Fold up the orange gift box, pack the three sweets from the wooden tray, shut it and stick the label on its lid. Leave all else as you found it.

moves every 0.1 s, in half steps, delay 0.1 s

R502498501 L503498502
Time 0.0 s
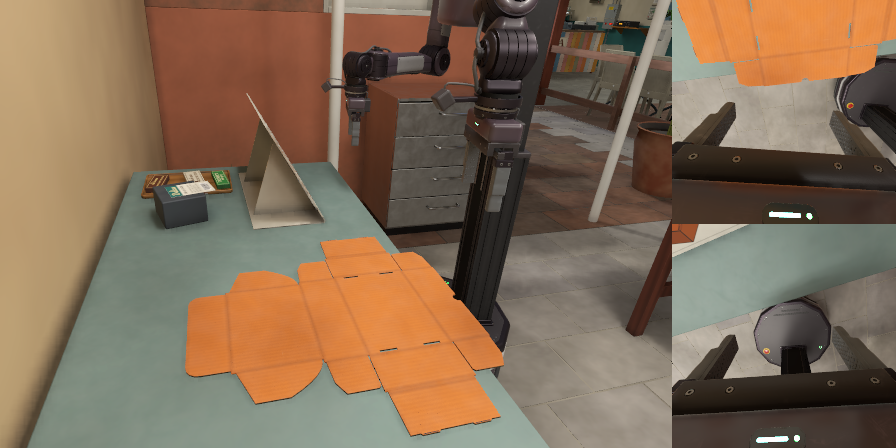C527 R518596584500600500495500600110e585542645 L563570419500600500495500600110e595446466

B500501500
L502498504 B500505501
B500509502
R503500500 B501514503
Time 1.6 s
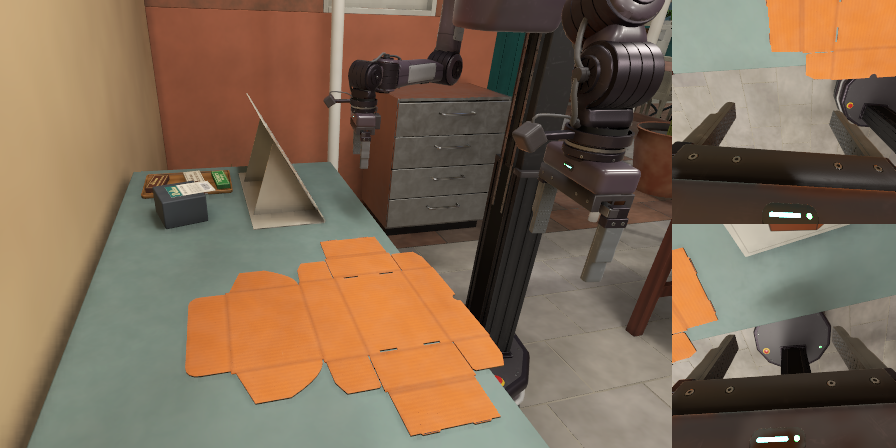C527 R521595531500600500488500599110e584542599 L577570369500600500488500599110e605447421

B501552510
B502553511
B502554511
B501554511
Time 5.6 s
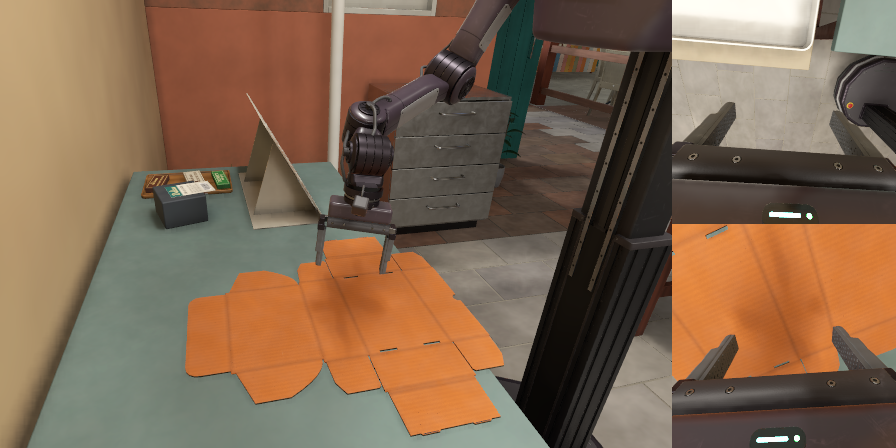C527 R512613429491599492400491498110e564535500 L617570270500600500475500597110e638446322

R494504535500466490500e469482502
R499500522499480492500e480488498
R499498512500490497500
hold
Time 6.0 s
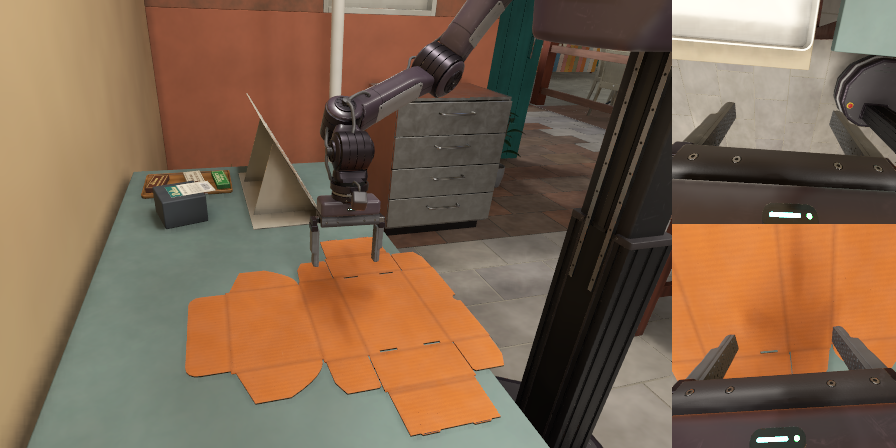C527 R510614435500600491403498475110e558532502 L617570270500600500475500597110e638446322

hold
hold
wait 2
R502496504
hold
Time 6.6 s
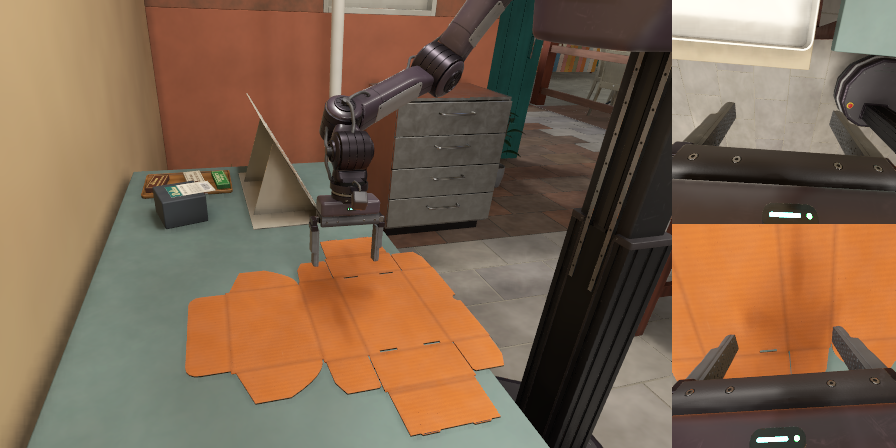C527 R510614435500600491403498474110e557532502 L617570270500600500475500597110e638446322

hold
L500498510500502500470
L489508543500512500500
L477518577499522502500
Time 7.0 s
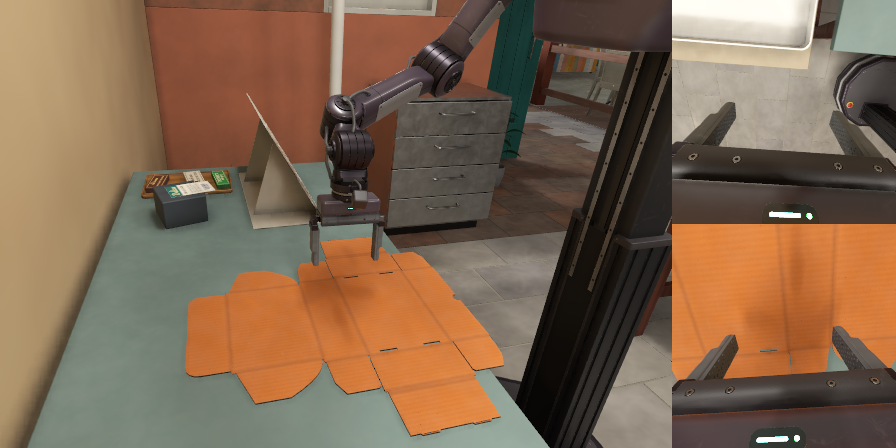C527 R510614435500600491403498474110e558532502 L616571271500600500477500597110e638446322

L471522592497526500500
L470522594497526500500
L471524592499526502500
L471524592500526500500
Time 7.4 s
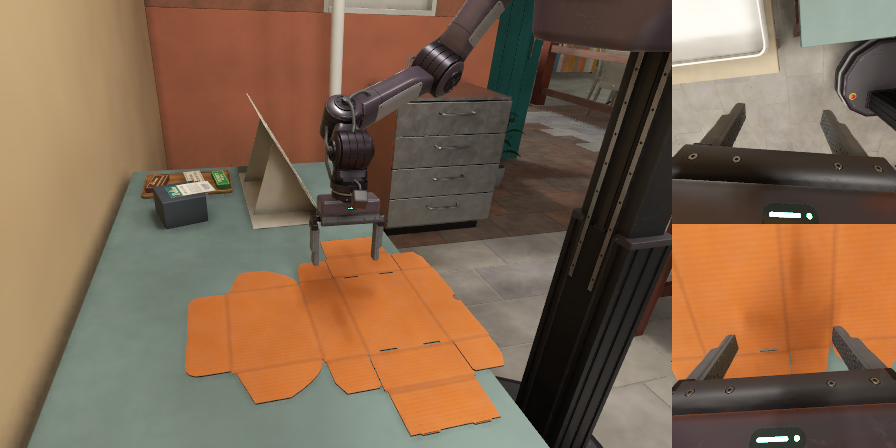C527 R510614435500600491403498474110e558532502 L610576291500600499496501600081e639443323

L471524592500526500500
L471524592499528502500
L471524592499528502500
L473524593500526500500e494536488
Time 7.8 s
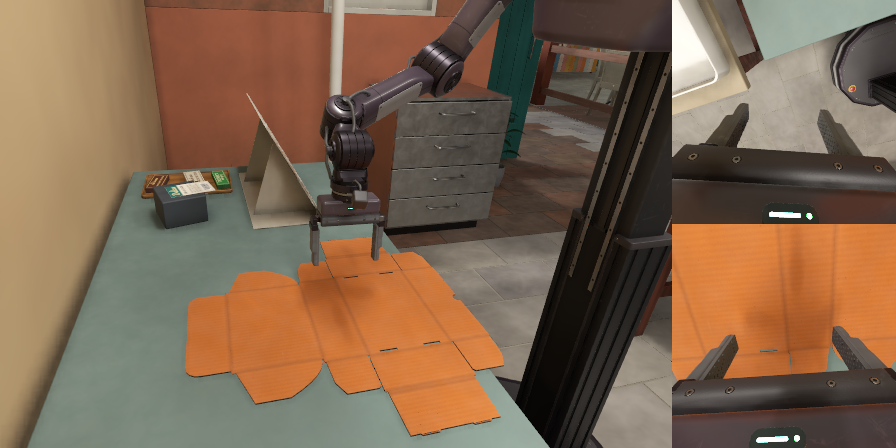C527 R510614435500600491403498474110e558532502 L603582311499600498518502598080e638445322

L470524594500526500500
L471524592500526500500
L471524592499526502500
L471524592499526502500
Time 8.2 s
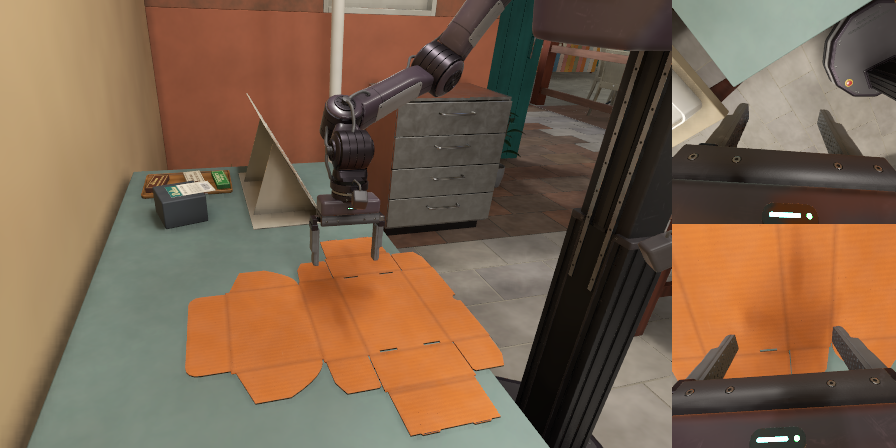C527 R510614435500600491403498474110e558531502 L595588332499600498537502593080e638455320

L471524592499526502500
L471524592499526502500
L471524592500526500500
L470524594498526499500
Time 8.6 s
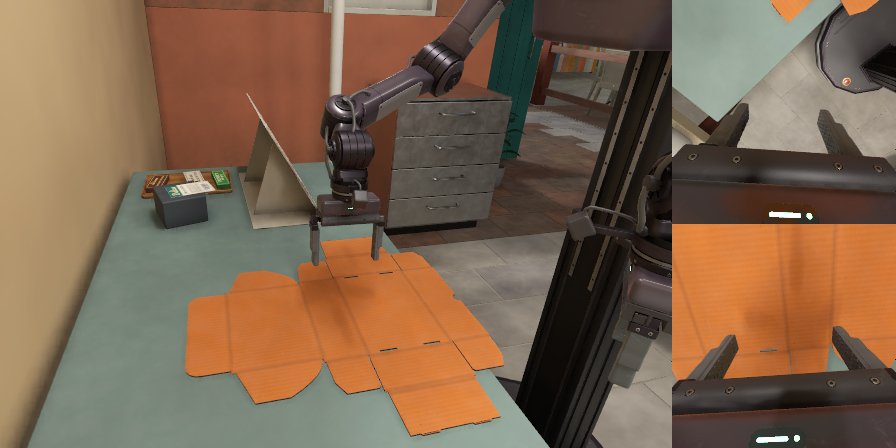C527 R510614435500600491403498474110e558531502 L589594352497600498556503583080e641475320

L470524594497526500500
L470524594499528502500
L471524592499528502500
L471524592499526502500
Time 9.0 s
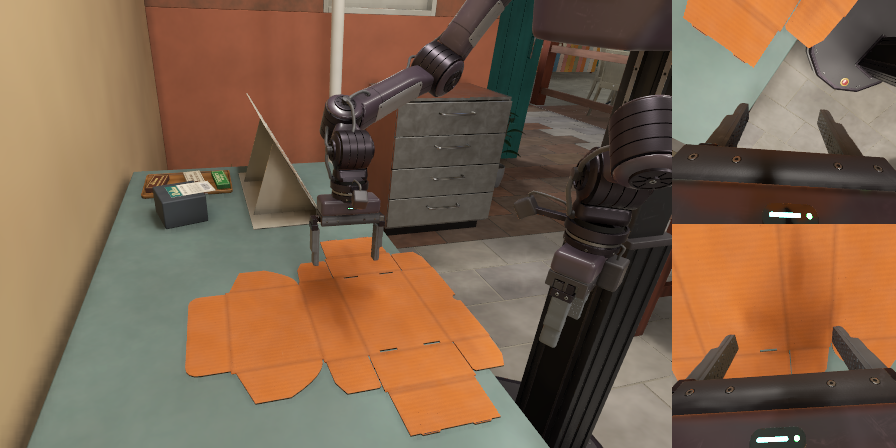C527 R510614435500600491403498474110e558531502 L581599372496600498572504569080e640501327

L471524592500526500500
L471524592498526499500
L471524592497526500500
L471524592499526502500
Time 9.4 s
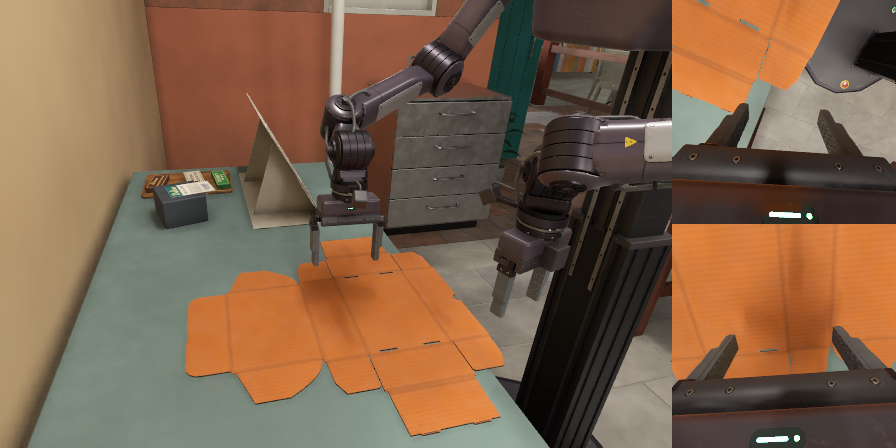C527 R510614435500600491403498474110e558531502 L574605393496600498585504553080e632519339

L471524592499526502500
L471524592499526502500
L471524592499526502500
L474522585499524502500
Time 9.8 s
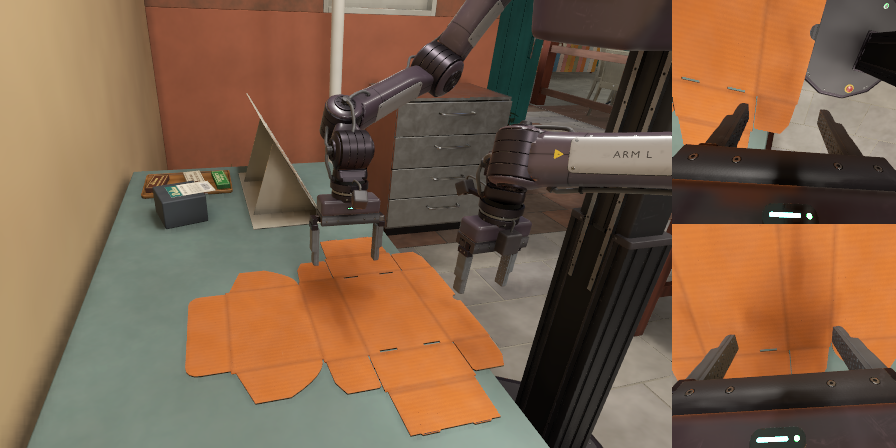C527 R510614435500600491403498474110e558531502 L568611413495600498594506534080e621531353

L484512553500514500500
hold
hold
hold
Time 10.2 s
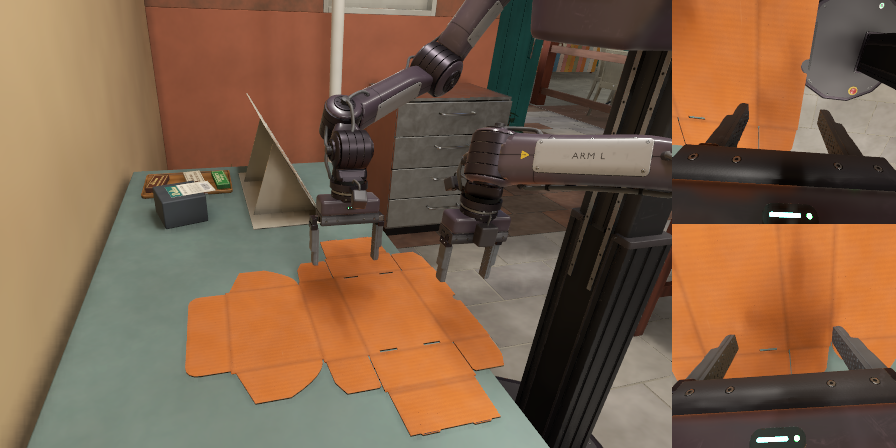C527 R510614435500600491403498474110e558531502 L564613423495600498596506526080e614534361

hold
hold
hold
hold
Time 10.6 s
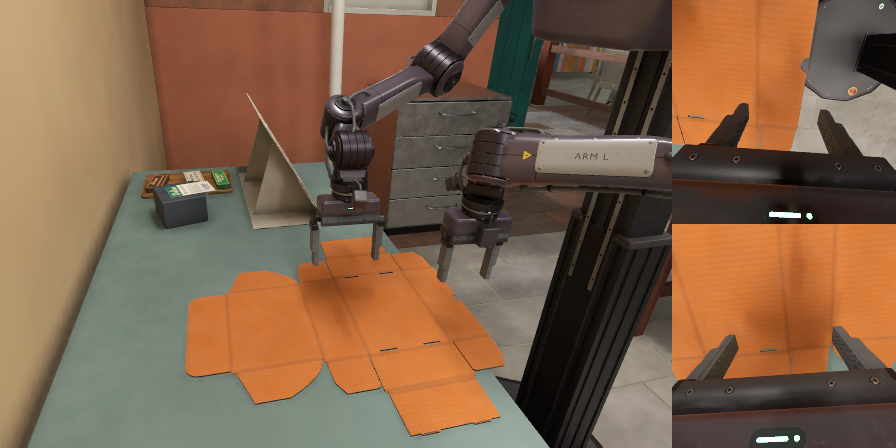C527 R510614435500600491403498474110e558531502 L565613422495600498596506526080e614534361

hold
R504530501498500499494
R506564502 L503504502
R505574503 L500534503
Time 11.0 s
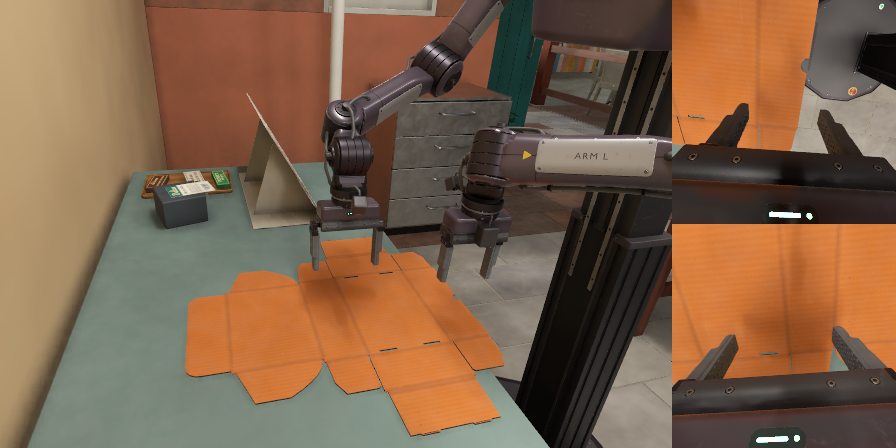C527 R510619435501600491403498474110e557531502 L565613422495600498596506526080e614534360

R502568504 L497564500
R503550502 L497572498
R502530501 L497566498
R502520501 L497554500
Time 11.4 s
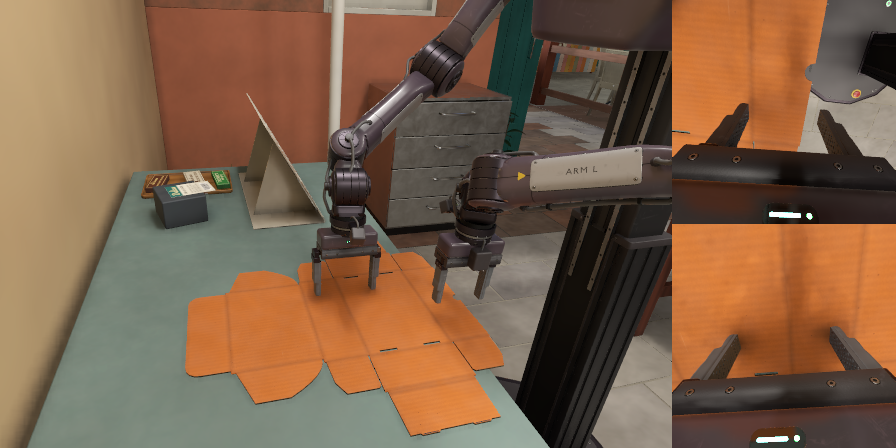C527 R511632435501600491403498474104e557531497 L564627422495600498596505526080e611533360

R502520504 L497542500
R505522503 L492524497
R507520505500502503500 L485508497
L481506496
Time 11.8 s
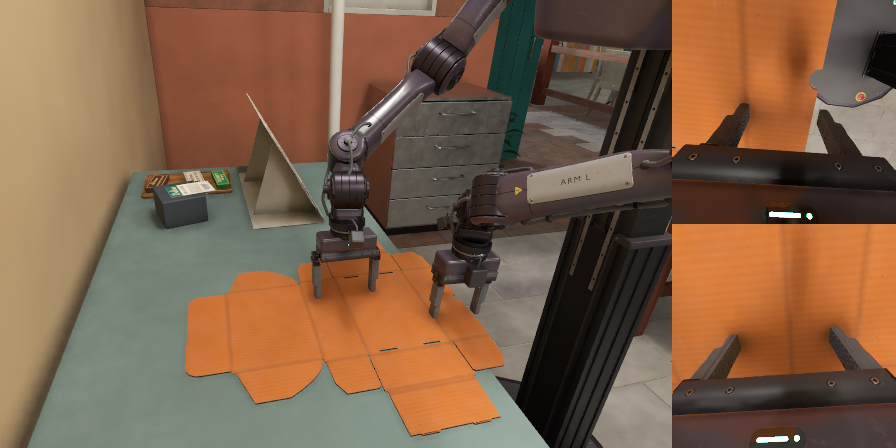C527 R511633435502600491404500474104e555529493 L563634422494600498596506526079e608533362

R509520504 L476506495500500500500
L485506497
L488504496
L488496496
